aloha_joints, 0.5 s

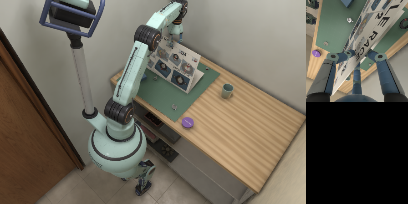R joints -14 34 60 0 87 12, 552 141 283, -12 -1 -99, 99 4 -12, 15, tips 0 -15 147, 13 8 147, -13 8 147. Torso joints 296. Base. Camera -386 -577 1281, 43 40 -81, 69 -73 0
[-0.246, 0.590, 1.047, -0.007, 1.513, 0.204, 0.10, 0.000, -0.015, 0.147, 0.013, 0.008, 0.147, -0.013, 0.008, 0.147, 0.296, 0.000, 0.000, 0.000]

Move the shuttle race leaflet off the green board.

[-0.247, 0.589, 1.048, -0.007, 1.513, 0.204, 0.00, 0.000, -0.011, 0.147, 0.005, 0.002, 0.146, -0.005, 0.003, 0.146, 0.296, 0.000, 0.000, 0.000]
